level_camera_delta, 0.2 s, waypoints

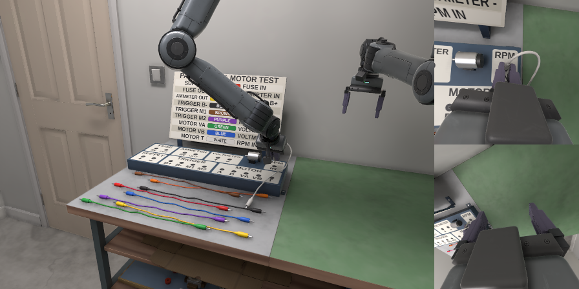R 510 232 979, -2 100 2, 86 2 -51, 94. L 218 401 973, 30 76 58, 89 0 -46, 11. Base. Camera 1353, 0 34 94, 100 -1 0

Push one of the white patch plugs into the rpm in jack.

R500500500 L500504500500500500489 B500500500
